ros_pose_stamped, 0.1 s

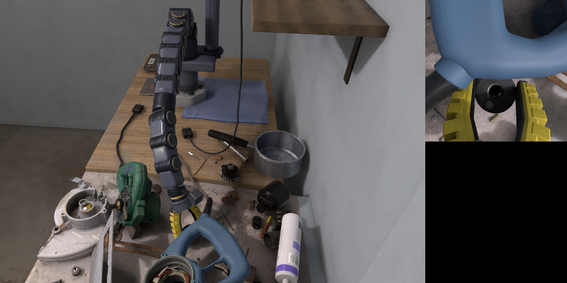R 669 108 31, 47 36 -81, 61 -79 0, 43. Camera 1140 189 710, -77 -5 -64, -8 100 2
pose: {position: {x: 0.6687, y: 0.1079, z: 0.0309}, orientation: {x: -0.900, y: -0.306, z: -0.295, w: 0.098}}
gripper: {position: 0.0433}

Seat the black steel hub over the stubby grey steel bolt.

pose: {position: {x: 0.6684, y: 0.1083, z: 0.0250}, orientation: {x: -0.900, y: -0.306, z: -0.294, w: 0.099}}
gripper: {position: 0.0338}
